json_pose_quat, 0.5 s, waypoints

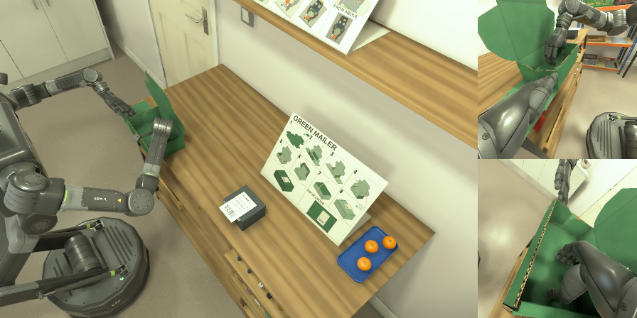R 518 -23 837, 2 1 -100, 21 98 1, 62, tips 9 8 123, 21 85 125, 4 85 125, -12 87 122, -27 88 109. L 410 228 848, -38 -39 -84, -65 76 -5, 29, tips 55 -104 75, 27 -142 99, 3 -153 103, -18 -145 98, -40 -123 85. Base. Camera 204 -1021 1932, 38 51 -78, 80 -60 0
{"right": {"position": [0.518, -0.023, 0.837], "rotation": [0.009, 0.104, 0.994, 0.006], "gripper": 0.062, "thumb": [0.009, 0.008, 0.123], "index": [0.021, 0.085, 0.125], "middle": [0.004, 0.085, 0.125], "ring": [-0.012, 0.087, 0.122], "little": [-0.027, 0.088, 0.109]}, "left": {"position": [0.410, 0.228, 0.848], "rotation": [0.253, 0.328, -0.902, 0.121], "gripper": 0.029, "thumb": [0.055, -0.104, 0.075], "index": [0.027, -0.142, 0.099], "middle": [0.003, -0.153, 0.103], "ring": [-0.018, -0.145, 0.098], "little": [-0.040, -0.123, 0.085]}, "base": [0.000, 0.000, 0.000]}

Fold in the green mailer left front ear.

{"right": {"position": [0.515, -0.025, 0.819], "rotation": [0.002, 0.104, 0.994, 0.015], "gripper": 0.061, "thumb": [0.015, 0.009, 0.124], "index": [0.021, 0.086, 0.125], "ring": [-0.012, 0.086, 0.122]}, "left": {"position": [0.425, 0.200, 0.856], "rotation": [0.323, 0.285, -0.897, 0.097], "index": [0.027, -0.144, 0.096], "middle": [0.004, -0.153, 0.102], "ring": [-0.017, -0.145, 0.097]}}
